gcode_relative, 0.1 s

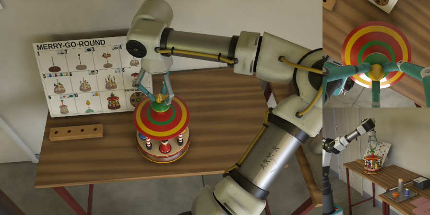R 506 -214 264, 0 0 -100, -9 -100 0, 22, tips 0 -17 199, 15 9 198, -16 9 199. Base. Camera -40 -152 979, 58 -7 -81, -18 -98 -4

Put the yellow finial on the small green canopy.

G91 G1 X0.0 Y0.0 Z0.0 A0.0 B0.0 C0.0 S7.5
M100 (middle) 1.4 -0.6 -0.1
